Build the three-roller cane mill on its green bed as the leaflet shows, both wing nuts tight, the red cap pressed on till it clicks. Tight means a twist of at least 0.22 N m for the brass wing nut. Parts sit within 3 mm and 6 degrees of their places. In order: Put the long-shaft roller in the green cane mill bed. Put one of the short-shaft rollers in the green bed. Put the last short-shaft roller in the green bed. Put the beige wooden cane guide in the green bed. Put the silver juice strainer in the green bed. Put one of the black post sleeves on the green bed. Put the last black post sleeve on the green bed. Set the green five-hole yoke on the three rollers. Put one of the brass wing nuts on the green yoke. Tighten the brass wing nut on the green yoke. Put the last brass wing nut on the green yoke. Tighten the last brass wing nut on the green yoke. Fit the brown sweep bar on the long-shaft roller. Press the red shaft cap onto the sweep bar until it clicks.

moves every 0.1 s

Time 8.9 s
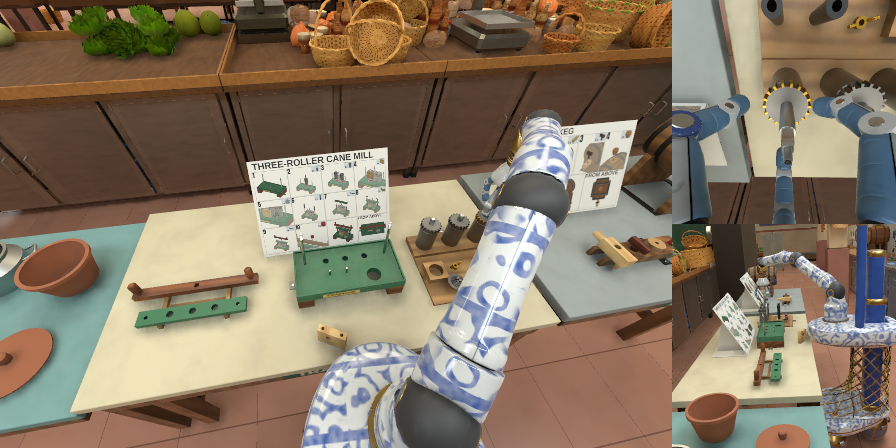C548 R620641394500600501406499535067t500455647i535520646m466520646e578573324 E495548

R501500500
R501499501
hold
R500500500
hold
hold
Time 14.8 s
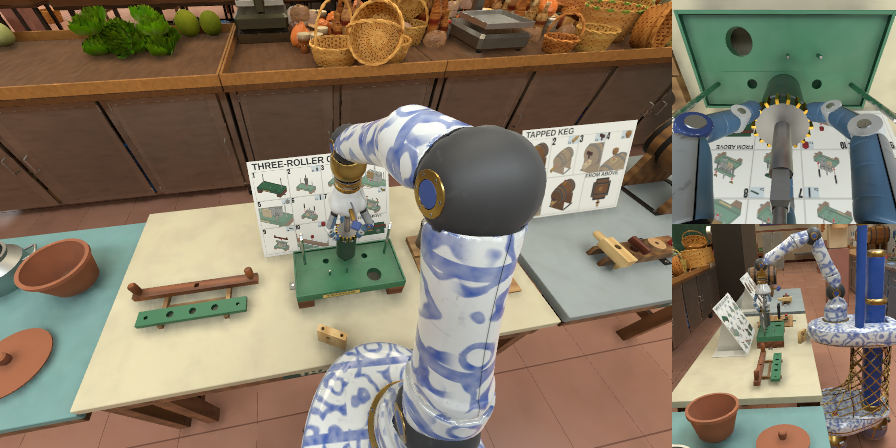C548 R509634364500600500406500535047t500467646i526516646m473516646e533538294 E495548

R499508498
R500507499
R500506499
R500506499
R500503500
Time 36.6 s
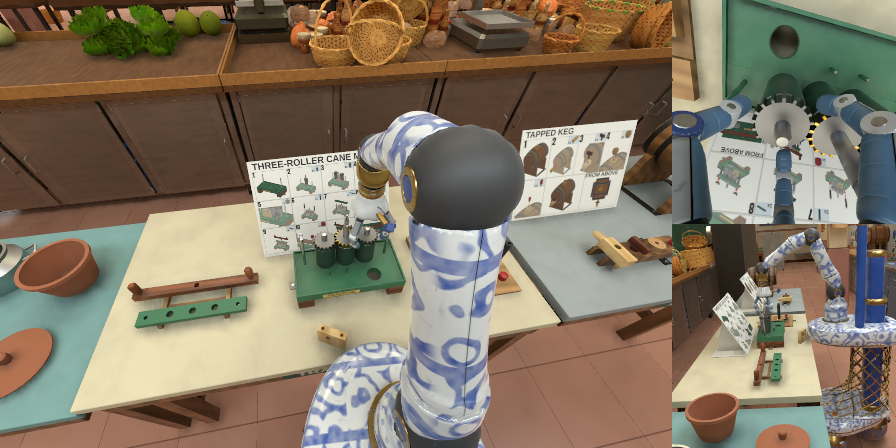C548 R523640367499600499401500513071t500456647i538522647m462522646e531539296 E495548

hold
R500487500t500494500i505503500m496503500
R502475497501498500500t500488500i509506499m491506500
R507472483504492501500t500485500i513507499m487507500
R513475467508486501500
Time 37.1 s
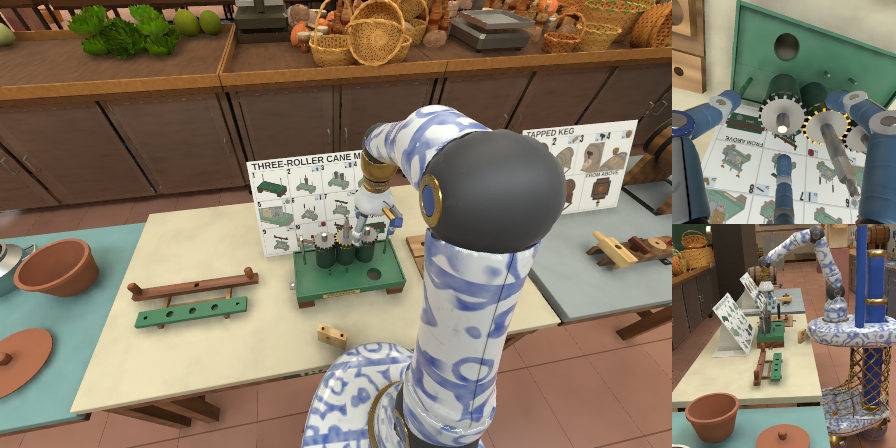C548 R525631362499600503400498505095t500444647i548527646m452527646e533536289 E495548

R517482456512482500500i506503500
R518490450514480499500
R515495448513478497500
R507495447511477495500m500501500
R493494450506477495500
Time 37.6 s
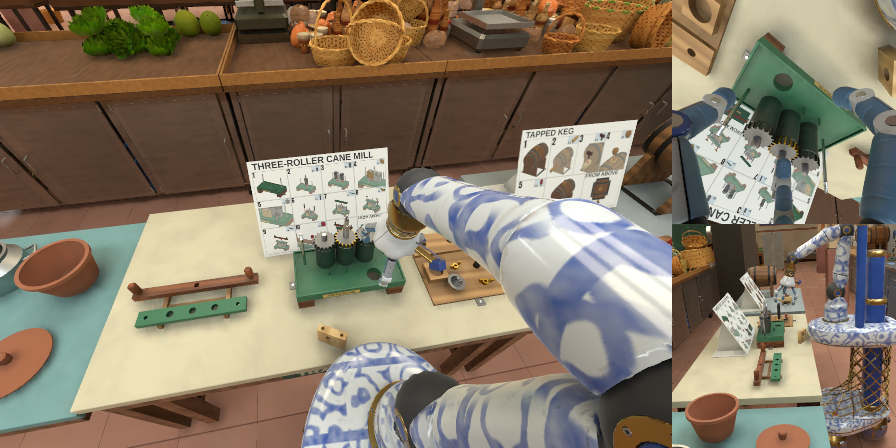C548 R531626337497596527406506467102t500441647i551529646m449529646e544533249 E495548

R479494455501476497500
R465495465499475498500
R457498473498475499500
R455508479495475499500
R458519483491475499500
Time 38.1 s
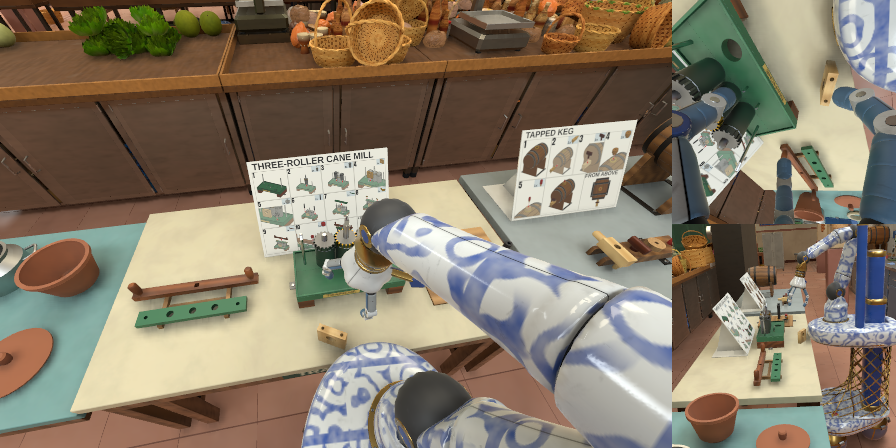C548 R512627320490597521430508429102t500441647i551529646m449530646e552537237 E495548

R466533489485476499500
R475543493479477499500
R484549497476478500500
R491548500477481500500
R496540501484486501500
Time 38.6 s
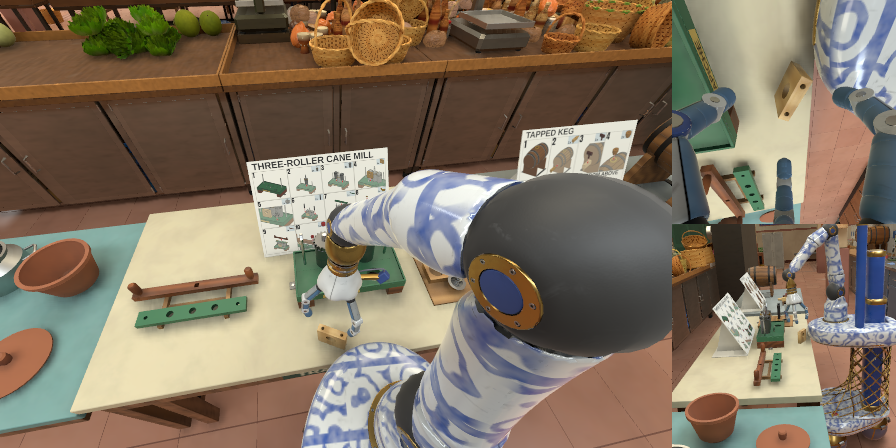C548 R502650316491598480462478410102t500441647i551529646m449530646e535532271 E495548

R499530501490492501500
R500516499496496501500
hold
hold
hold
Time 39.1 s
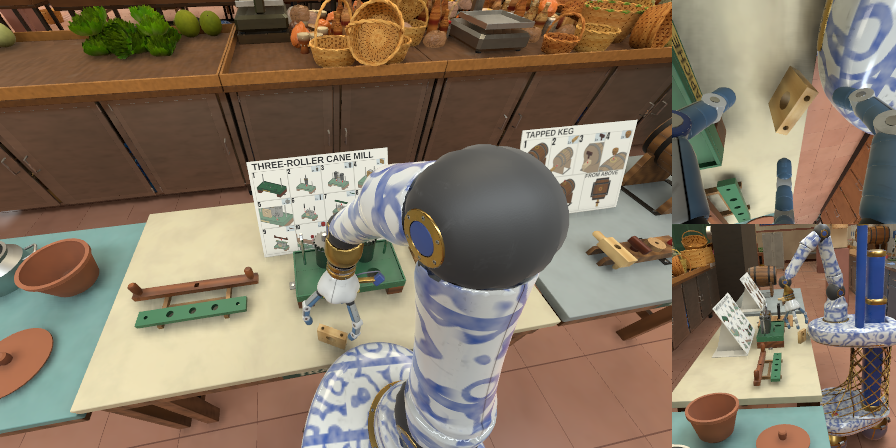C548 R502656316491596475468473409102t500441647i551529646m449530646e528535281 E495548

hold
hold
R501510500t500506500i495497500m505497500
R501520499t500511500i490495500m510494500
R500524499499500500500t500511500i489494500m511493500
R500522499t500507500i491495500m505497500
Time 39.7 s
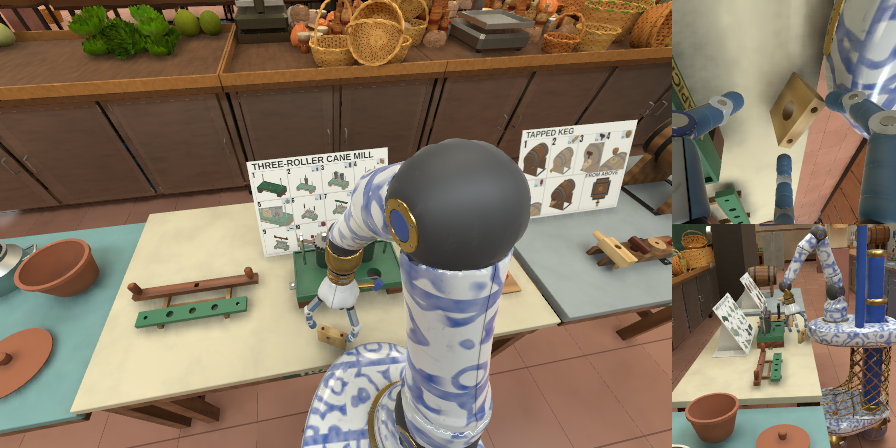C548 R502662316491596474468472409087t500449647i545526646m455526646e525537287 E495548

R500514500t500504500i499500500m504497500
R500505500t500499500i499500500m501500500
Rt500502500i494498500m506497500
Rt500505499i489495499m510495499
Rt500508499i487493498m513493498
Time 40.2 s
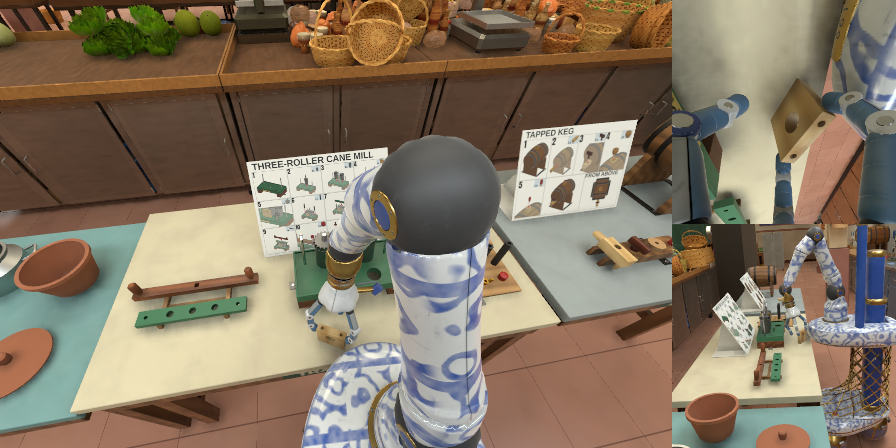C548 R502667316490596474468472410079t500454647i543524647m458523646e523538290 E495548

hold
hold
Rt500496501i496502501m504502501
Ri495502501
Ri494502501m505503501
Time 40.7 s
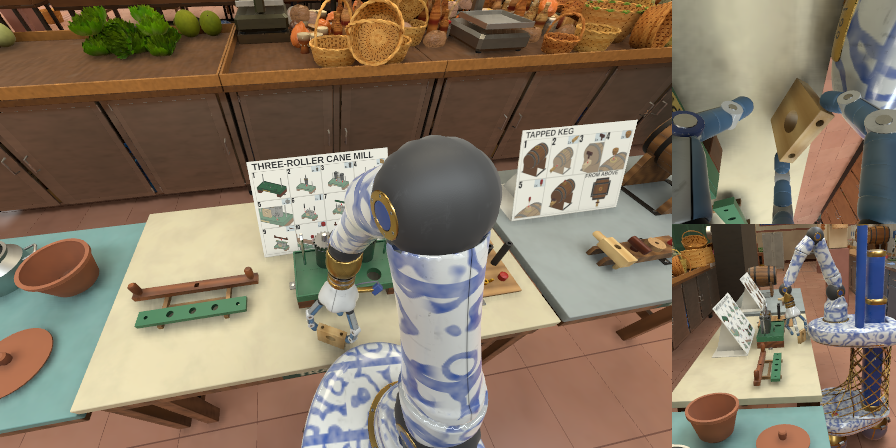C548 R502666316490596474468472410076t500457646i543523647m458522647e523538290 E495548

Ri492500500m507501500
hold
Ri491498499m508499499
Ri490498499m509498499
R500499500
R500493500501503499500i489497499m510498499
R500486500501506498500i488497499m511498499
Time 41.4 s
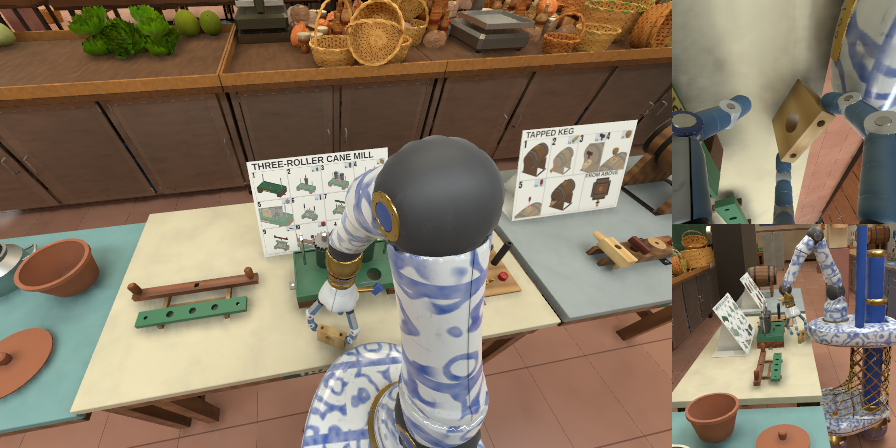C548 R502665316491596474466473410077t500456647i542524647m458523647e524537288 E495548

R500483500501512497500i488497498
R500483500502518496500i487497498m512497499
R500483501502521495500m513497499
R500483501502522495500i486497498m514497498
R500484502502523496500
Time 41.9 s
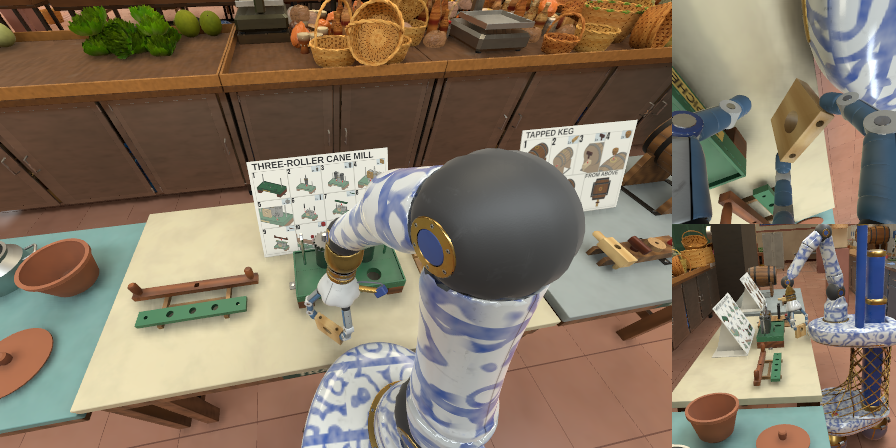C548 R502656316491598481437479425076t500456647i541523647m458523647e530534278 E495548

R500485501503523496500i485497498m515497498
R500486502503522496500m516497498
R500487503502522496500i484497497m516497497
R500487504502522497500m517497497
R500487504502523498500i483497497m518496497
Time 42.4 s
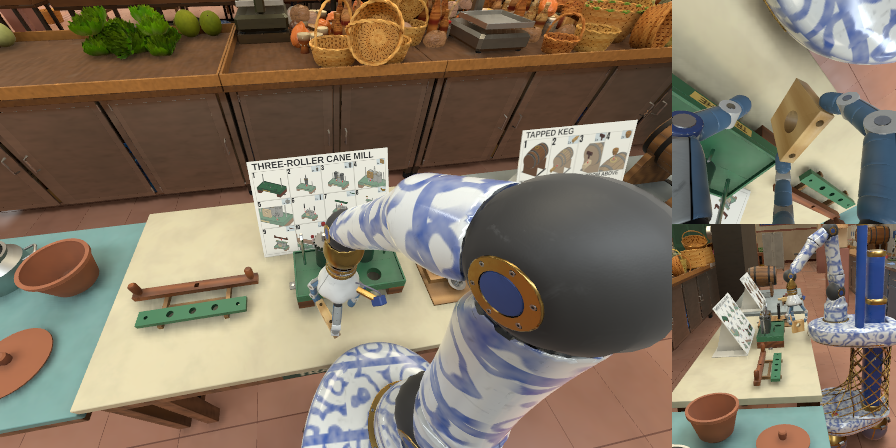C548 R502650317492599488413487453076t500456647i541522647m459523647e536532270 E495548

R501487505503523498500i482497497
R501488506503523498500m519497497
R501489506503522498500i481497497
R500490506502522499500m520497497
R500491507502523500500i480497496m520496496
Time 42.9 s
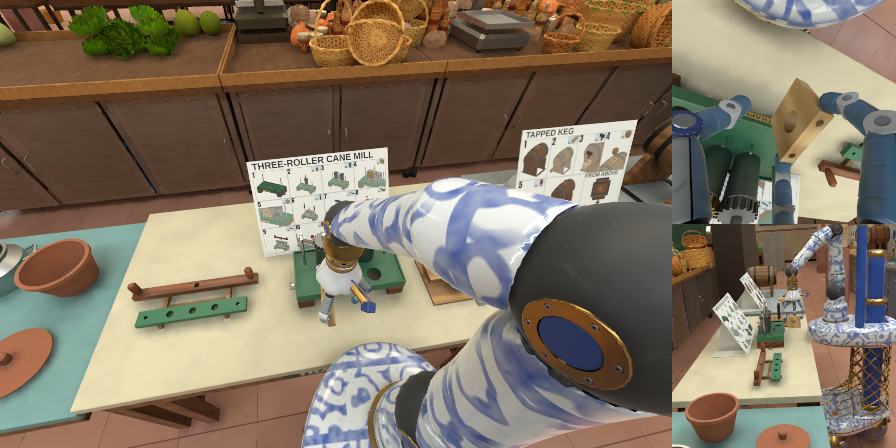C548 R503643320492600497401492492076t500456647i541522647m459522647e540532265 E495548

R501491509503523500500m521496496
R502492510503523500500i479497496m522496496
R501493511503523500500
R501494511503522501500i478497496m523497496
R501495511503522501500
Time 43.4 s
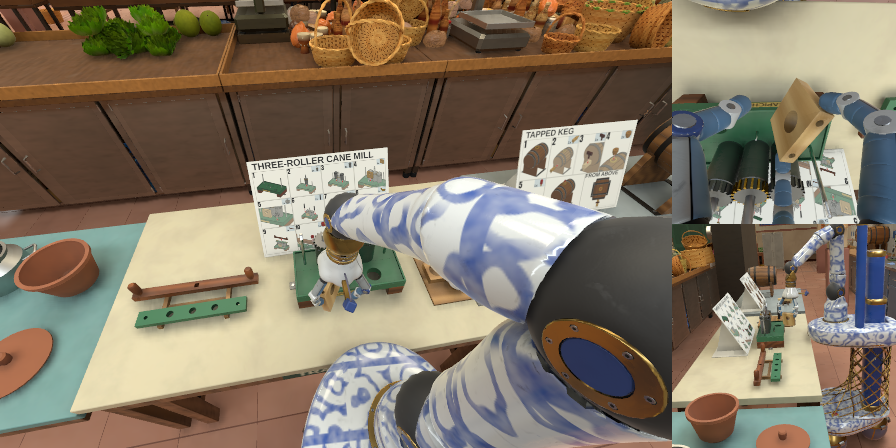C548 R503639326493600506408491537075t500456647i541522647m459522647e541532262 E495548

R502497512503523501500i477497496m524496495
R502498513503523502500
R502498513504522503500i476497495m525496495
R501499513504522503500i475497495
R501499513503522503500m526496495
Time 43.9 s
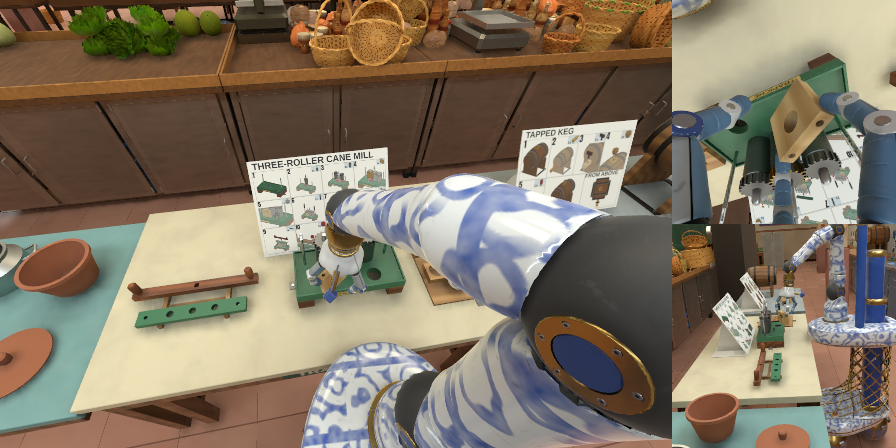C548 R504638333493599515431484571075t500456647i541522647m459522647e540532263 E495548

R502499514503522503500m526496494
R502500514504522504500i474496495m527496494
R502501515504522504500
R502503515504522505500i473496494m528496494
R502505514503521505500i472496494
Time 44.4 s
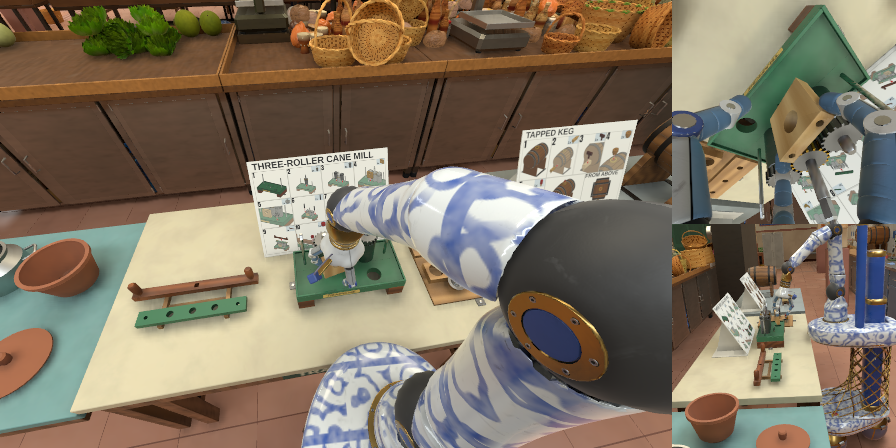C548 R505638342494597523467476591075t500456647i541522647m459522647e538532266 E495548

R501508510503516504500m529496494
R500509505502510503500i471496494m529496493
R500507501501505501500m530496493
hold
Ri470496493m531496493
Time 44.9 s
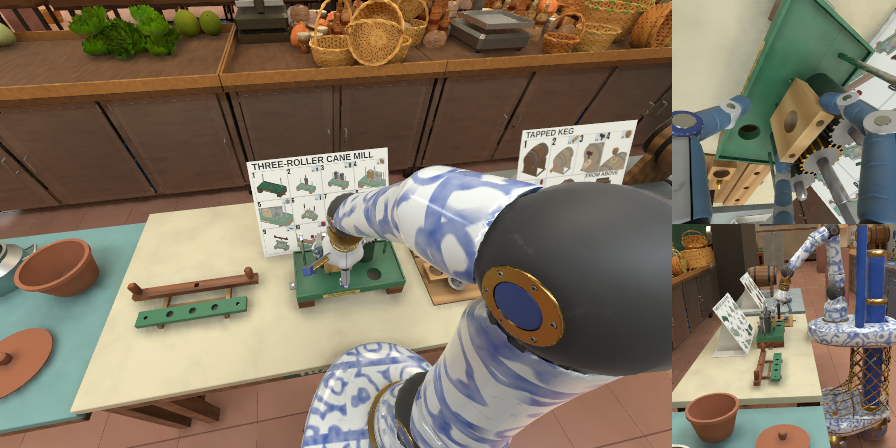C548 R505642344495596526485473595075t500456647i541522647m459522647e536532269 E495548

hold
R500500500i469496493
R501503503m532496492
R501507505499500500500i468496492
R500509504m533495492
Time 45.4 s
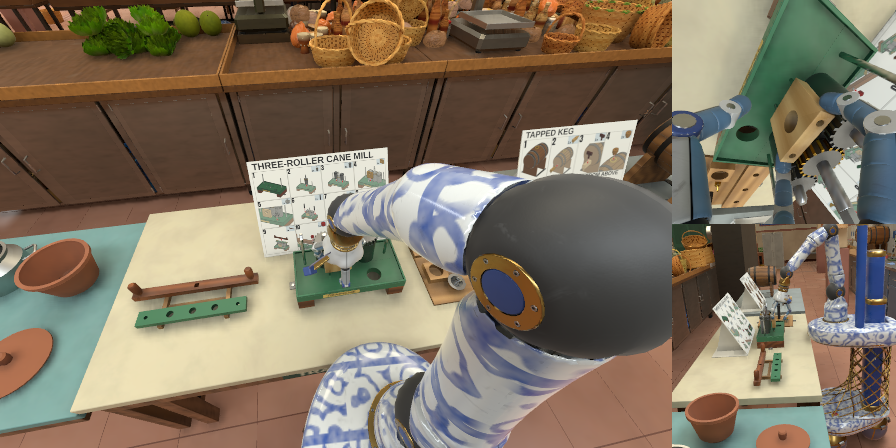C548 R505644346495596526485474595075t500456647i541522647m459523647e535532271 E495548

R500509502i467496492
R501510500
R501512500i466496492m534495491
R500511500i466496491
R500509500i465495491m535495491
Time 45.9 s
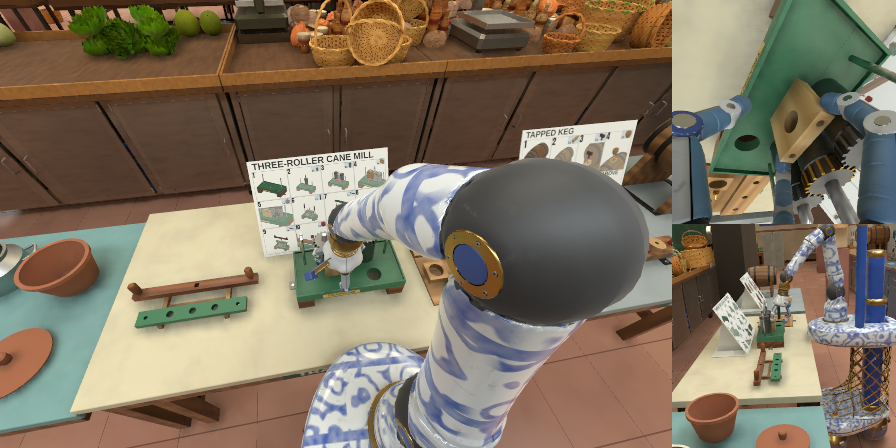C548 R505649346495597526485474595075t500456647i541523647m459522647e533533275 E495548

R500505500
Ri464495491
Rm536495490
Ri464495490
Rt500496500i466497491m534496491
Rt500490500i471500494m529500494
Rt500486500i476504496m523503496
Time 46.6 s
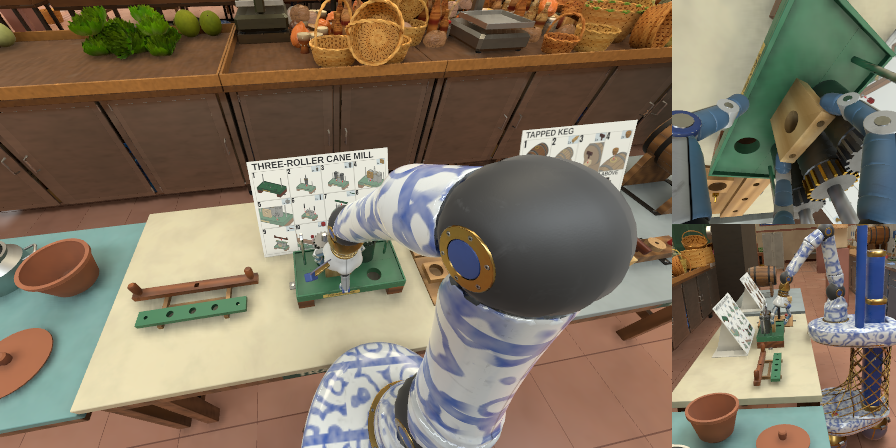C548 R505651346495596526485474595079t500452647i541523647m459523647e533533276 E495548

Rt500487500i480505498m520506498
Ri482505498m518505498
Ri485504498m516504498
Ri487504498m514504498
Ri488504498m512504498
Ri490505499m510505499
Ri492505499m508505499
Ri494505499m506505499
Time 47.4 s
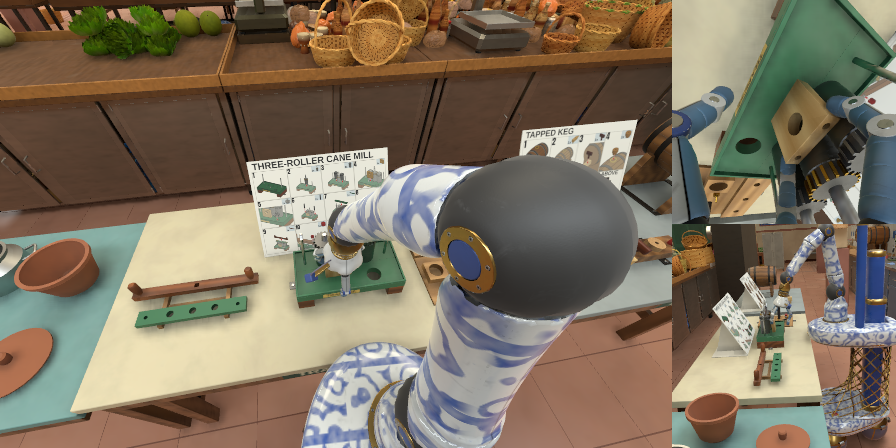C548 R505651346495597525485474595093t500439647i542531647m458530647e533533276 E495548

Ri496505499m504506499
Ri497506499m503506499
Ri499504499m501505500
Ri501503500m499503500
Ri502501500m498501500
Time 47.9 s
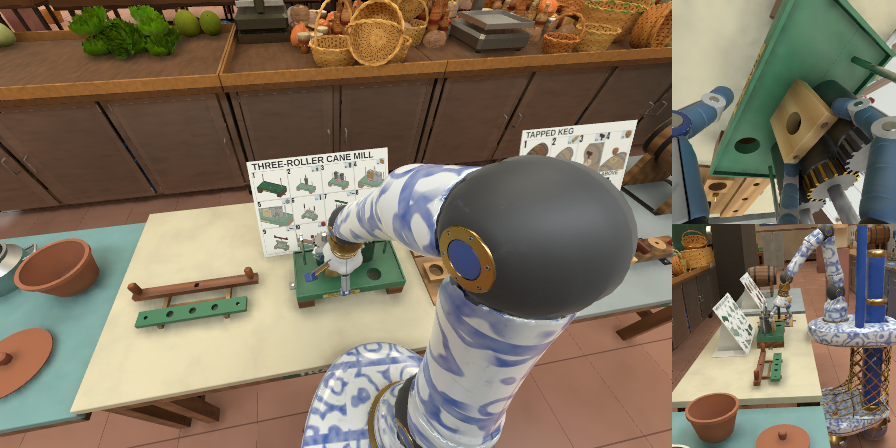C548 R505651346495596526485474595099t500439647i543536646m457537647e533533276 E495548

Ri504500500m496500500
Ri507496500m493496500
Ri508495500m492494500
Ri506496500
hold
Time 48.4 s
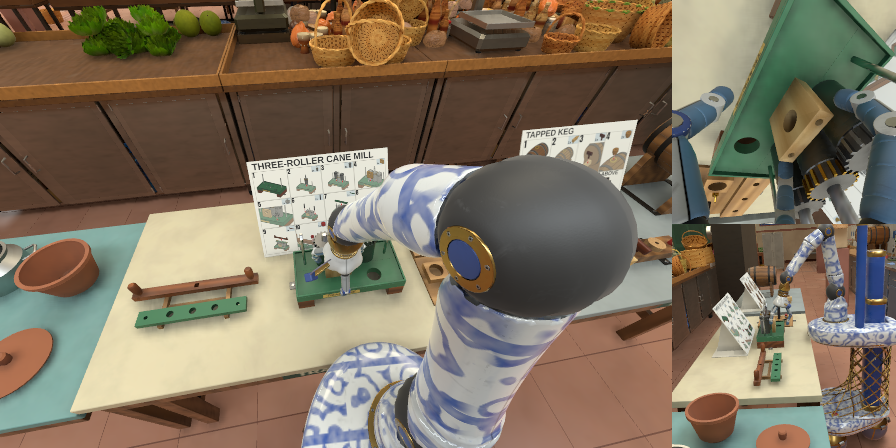C548 R505651346495596526485474595104t500439647i551531647m449531647e533533276 E495548

hold
Rm499500500
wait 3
R500488500t500506500i495497500m505497500
R503477500500501500500t500512500i491494500m509494500
R519475500500502500500t500511500i490493500m510494500
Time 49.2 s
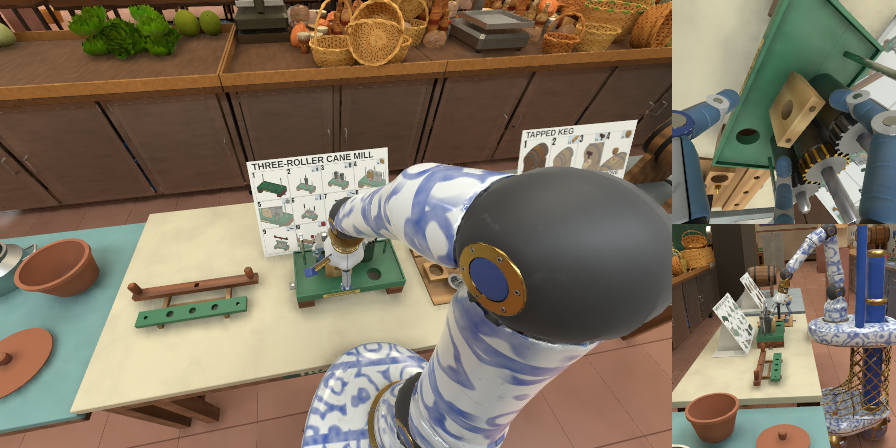C548 R507644346495596526485473595090t500448647i546527647m454527647e535533273 E495548

R536479501500502500500t500507500i490494500m510494500
R546486501500502499500t500504500i490494500m510494500
R550493501500503498500t500503500i490494500m510494500
R551497502499504497500t500507500i490494500m511494500
R552499501499504496500t500512500i490494500m511494500
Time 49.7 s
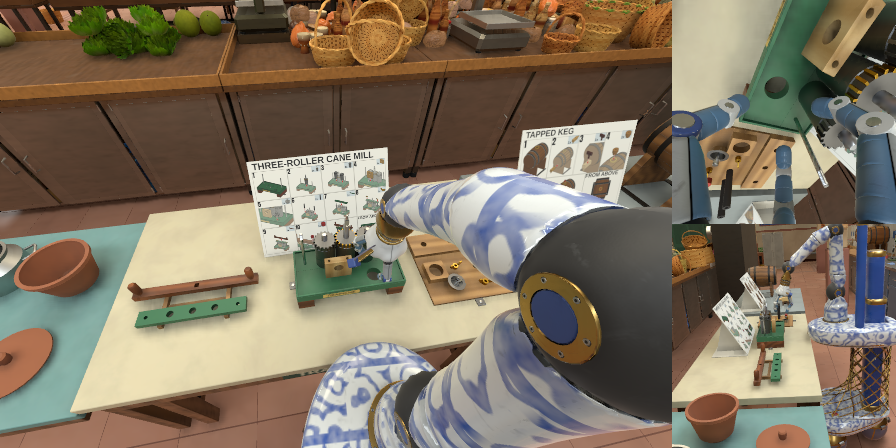C548 R532639347498597526490474596062t500456647i532518647m468518647e541532264 E495548

R552502501500504496500t500512500i489494500m511494500
R552505501500504496500t500513500i490495500m506497500
R551508502499505495500t500513500i495497500m505497500
R551511502499505495500t500504499i496498499m505497499
R551514501500504496500t500512495i483490492m519489492
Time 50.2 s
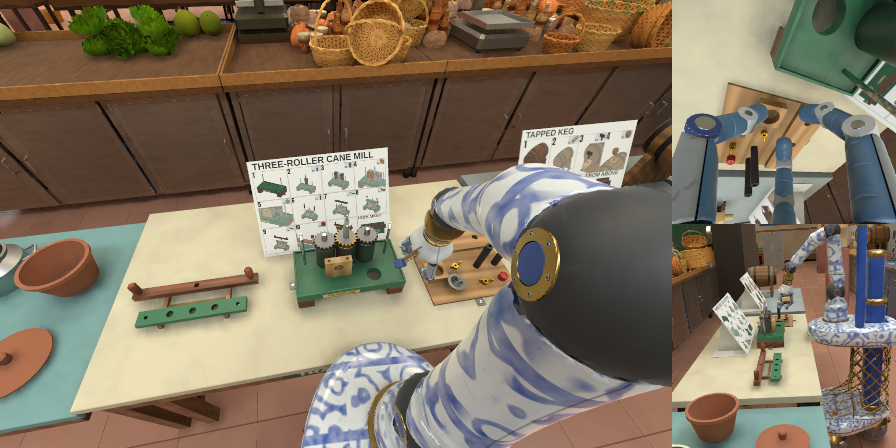C548 R559643348505597525495475597034t500473646i521512646m479512646e542532268 E495548

R550516501501504498500t500503499i498498499m503499499
R550517501501504499500t500510497i491495496m509495496
R550519501502503500500t500497503i508505504m492505504
R548522500503502502500t500497502
R544523500503502502500i507504503
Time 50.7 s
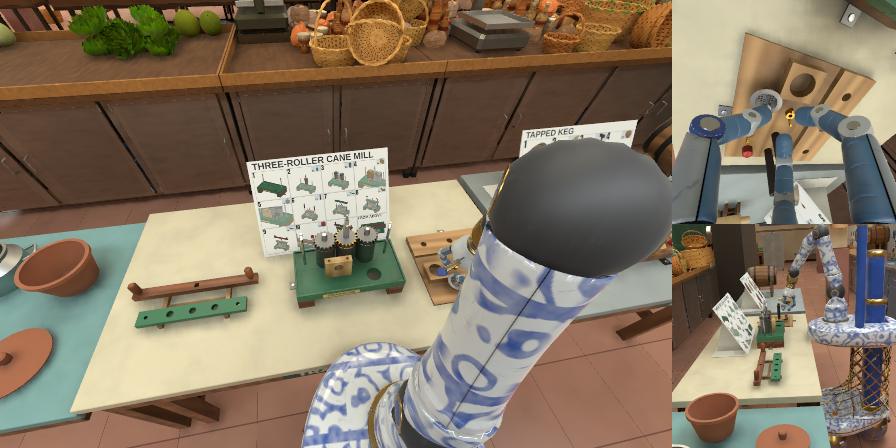C548 R582652349505596528500472596026t500478646i518510646m483510646e545535283 E495548

R531523500502502502500
R517520500
R506512499501501500500m499500500
hold
R500500500
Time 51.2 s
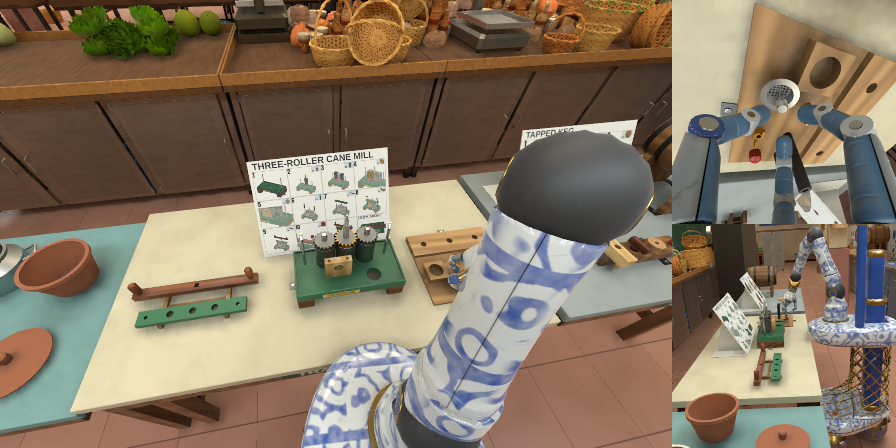C548 R591660349503595530503470595031t500476646i520512646m479512647e551538292 E495548

hold
hold
hold
R499500500
hold
R499500500
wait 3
R501508503t500505500i496497500m505497500
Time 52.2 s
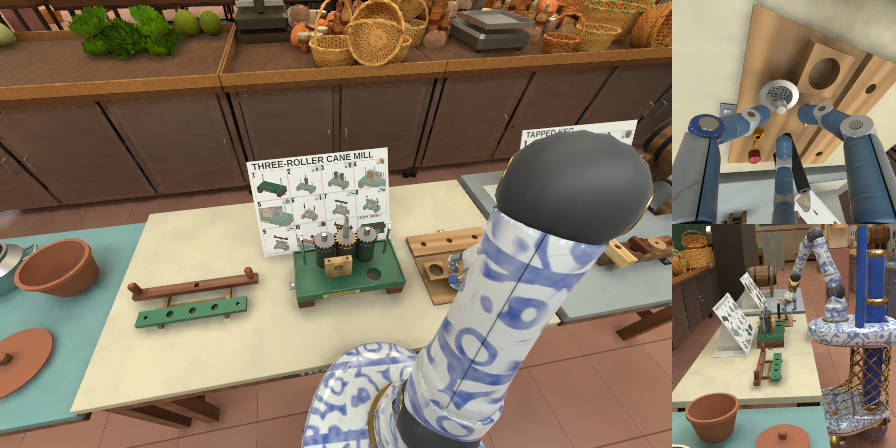C548 R591660349503595530503470595032t500476646i520512646m479512647e551538292 E495548

R502516506501499501500t500511500i491494500m510494500e508508515
R503520505t500512500i490494500m511494500e511509516
R502518501t500503499i496498498m505497498
R500511499t500506497i492495496m509495495
Rt500507497i491495495m509495495
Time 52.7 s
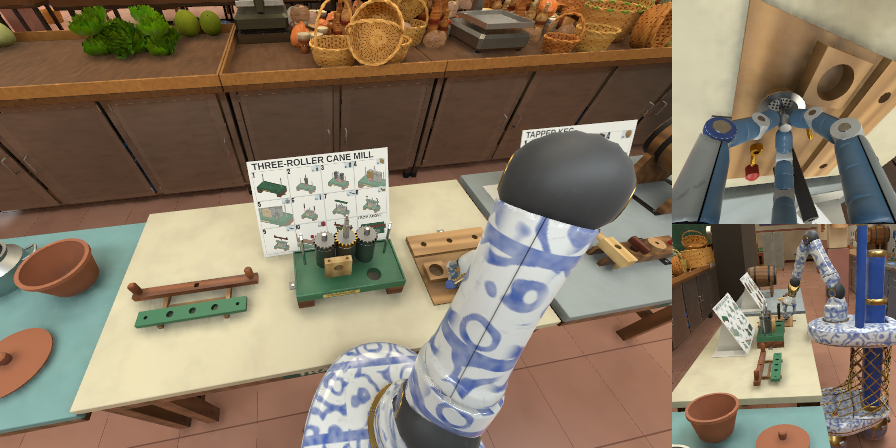C548 R592668350502595531503469595011t500487646i512507646m489506646e556542298 E495548

R500500500i490494496m509495496
Rt500508497i489494495m509494496
Ri489493495m510494495
hold
hold
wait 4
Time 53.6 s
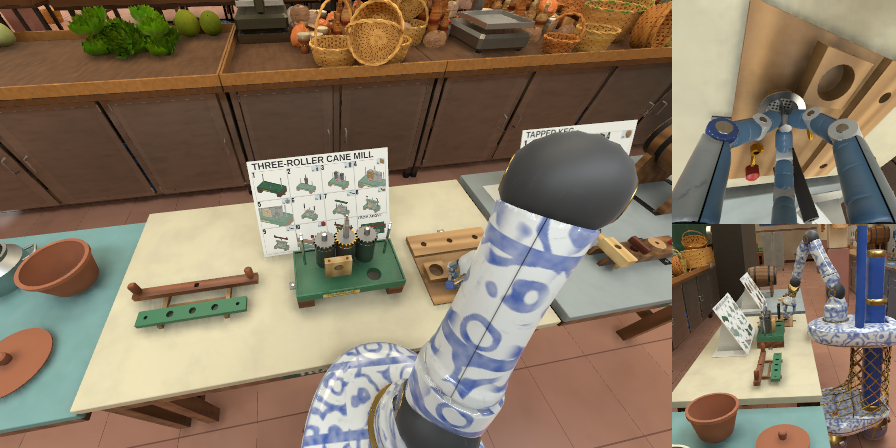C548 R592668350502595531503469595009t500488646i512507646m489506646e556542298 E495548

R500492501
R499482501
R494473500500496499500
R487469500500491499500
R473471501499486498500
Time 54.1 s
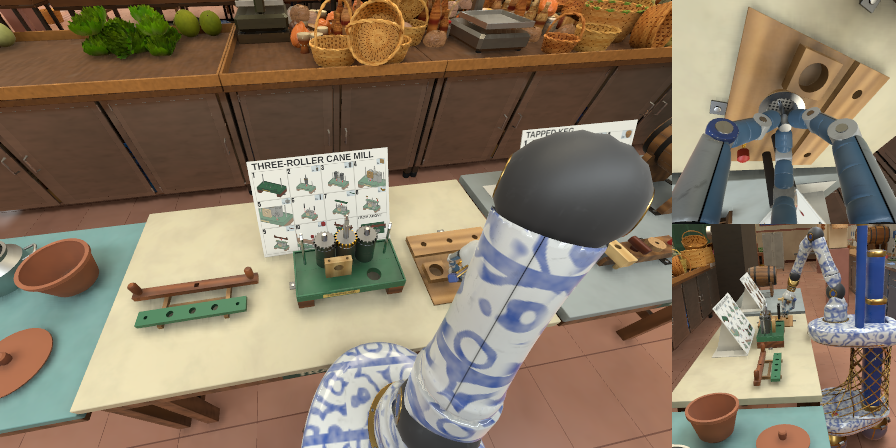C548 R587656351501595531494469595009t500488646i512506646m490506646e550538291 E495548

R459476501499482497500
R451483501499479497500
R449489501499478497500
R447493501498477497500
R446494500499477497500
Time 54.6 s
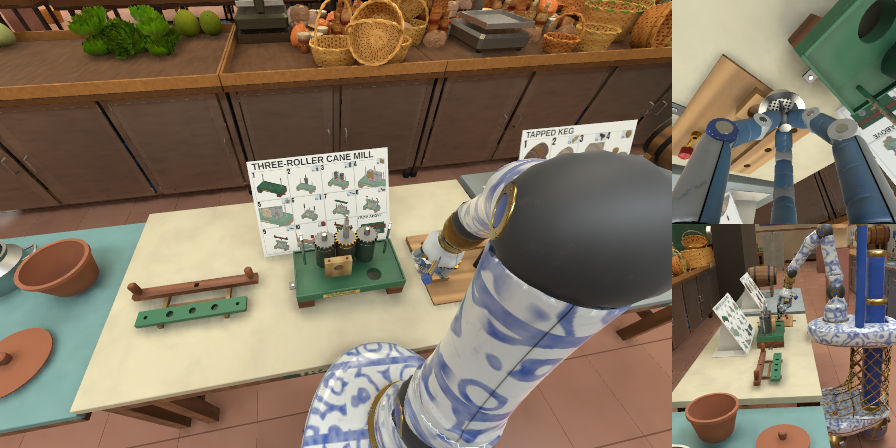C548 R561649351496596528456473585009t500488646i512506646m490506646e542533278 E495548

R447495500500477497500t500509496i489492494
R448495501500478498500
R448497501500480498500
R451500501500482498500
R464506500500487499500
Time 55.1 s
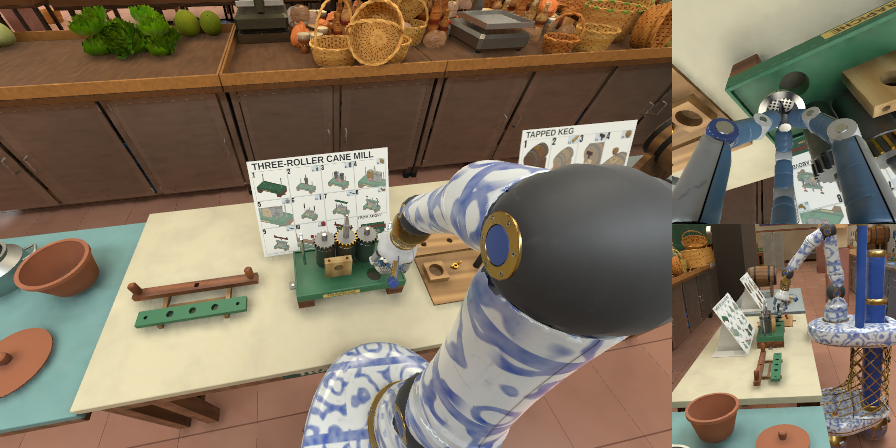C548 R534648350491596526427476564009t500488646i512506647m490506646e539533273 E495548

R480512501500492500500
R492509500
R497503500m509495495
hold
hold
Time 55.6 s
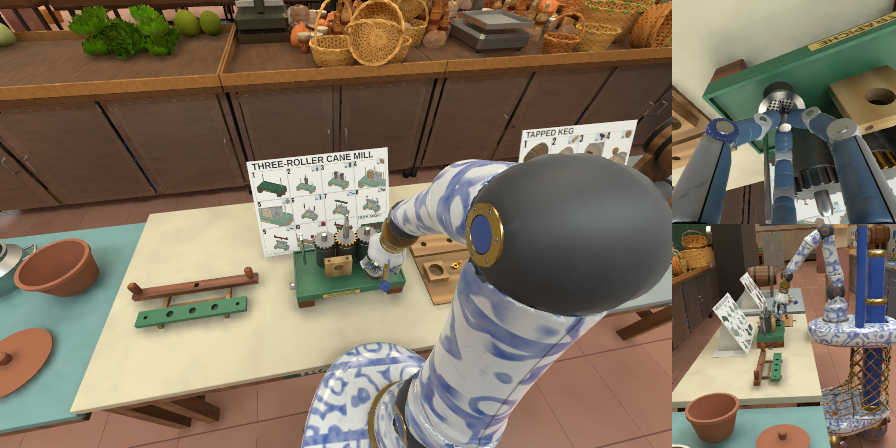C548 R530651351490596526424476560009t500487646i512506647m490506646e538533277 E495548

R501503501497500500500
R501506502495500500500
R500507503495500501500
R500507502495500501500
R500508501
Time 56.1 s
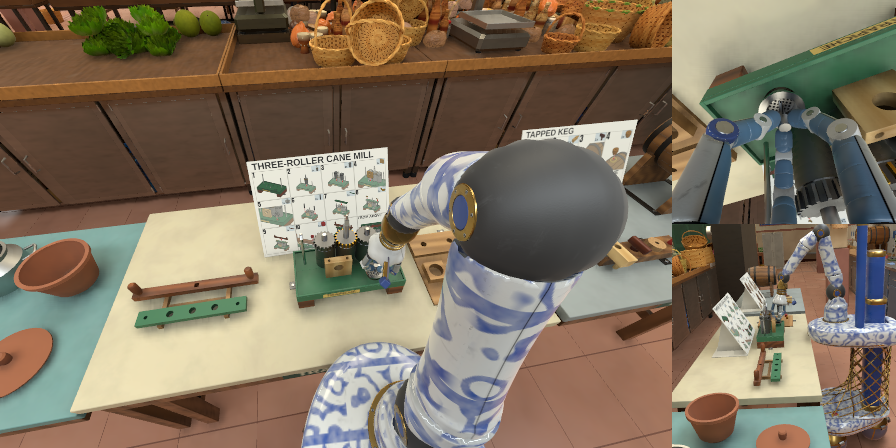C548 R530655351489598518424480562009t500488646i512506647m490506646e537534283 E495548

R500510500
R500510499t500509495i489492493m508495496
R500509500
hold
hold
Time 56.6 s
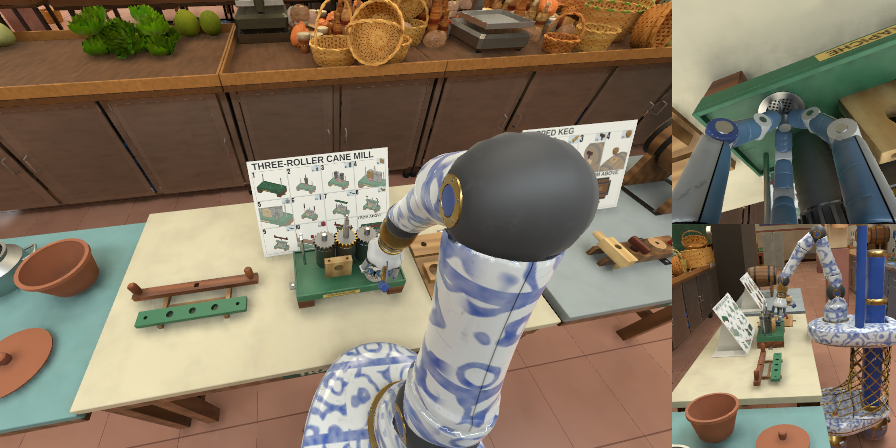C548 R530659351489598518424480562009t500487646i512506646m489506646e536536287 E495548

R501500500
hold
R500500500
Rt500507497i492494495m506496497
Rt500502499i497498499m502499499
Rt500499500i501500500m499500500
Rt500499500i501501500m499501500
Rt500498500i502501500m499501500
Rt500498500m498501500
Rt500494500i505503500m495503500
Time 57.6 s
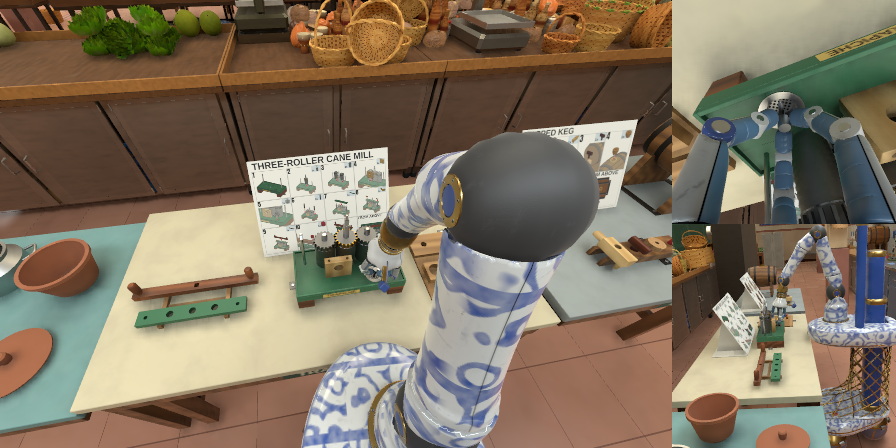C548 R530659351489598518424480562014t500485647i514507647m487507647e536536287 E495548

Rt500491500i508505500m491505500
Rt500492500m492505500
hold
hold
hold
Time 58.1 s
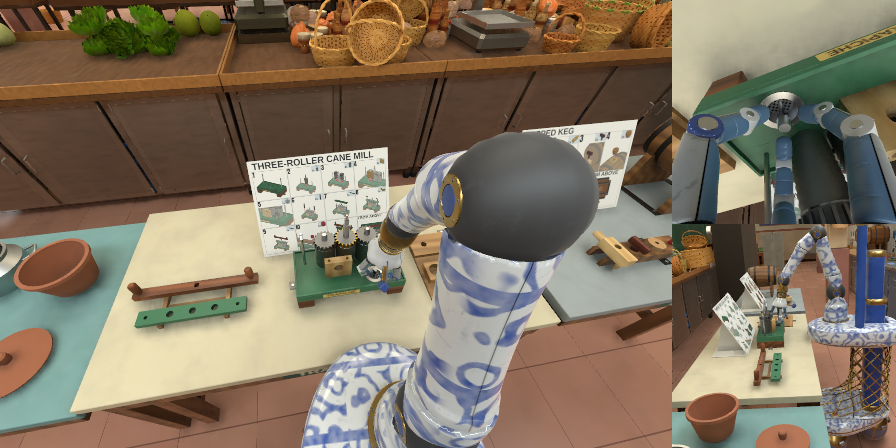C548 R530659351489598518424480562034t500475647i522512647m478512647e536536287 E495548

Ri500501500
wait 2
R501487500500500499500t500496500i503502500m497502500
R505475499
R522474496501499497500m497502500
R540481494502498494500
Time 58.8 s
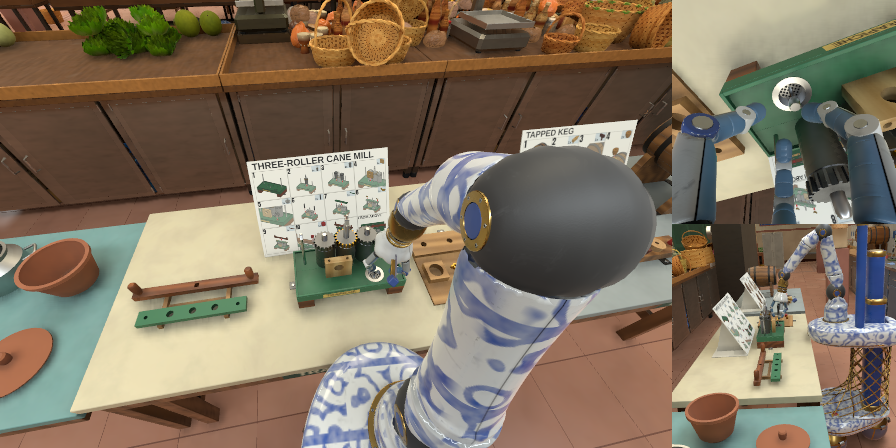C548 R537650350492598519423482561041t500471647i524514647m475514647e538534279 E495548

R550488492503498491500i501500500
R553494491504498489500
R555497493503498490500
R556498497502498491500
R556498502500498492500
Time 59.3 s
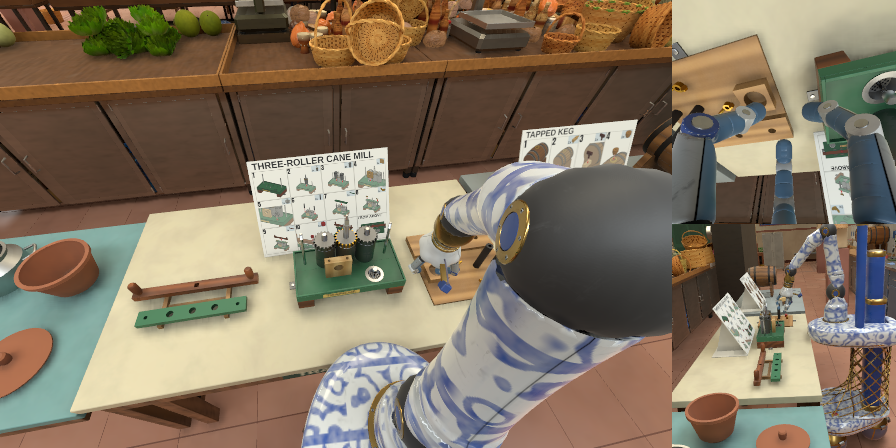C548 R563647348505597525419490557042t500471647i525514647m475514647e541533273 E495548

R556497507499498493500
R556497514498498495500
R555497519497498497500
R553497524493498500500
R551497527490497503500
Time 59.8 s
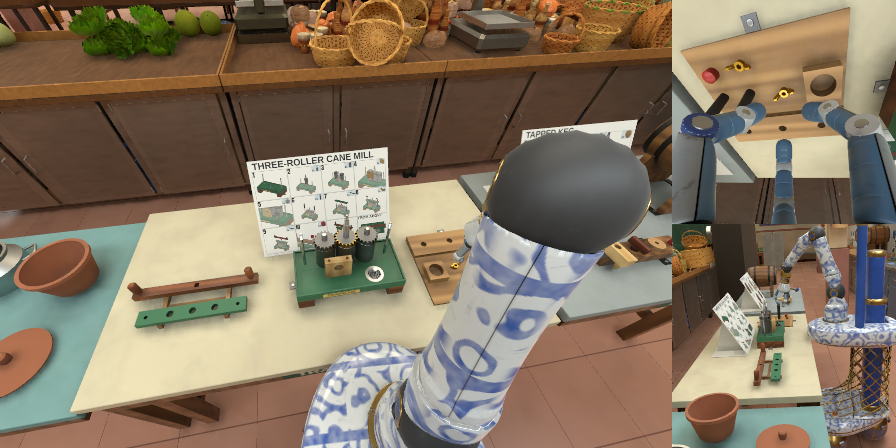C548 R594645357508598517415498553042t500471647i525514647m475515647e547537289 E495548

R550500530488497505500
R547502529487498505500e527534555
R534509521490499504500e522531543
R519514512495499502500
R509510504498499501500
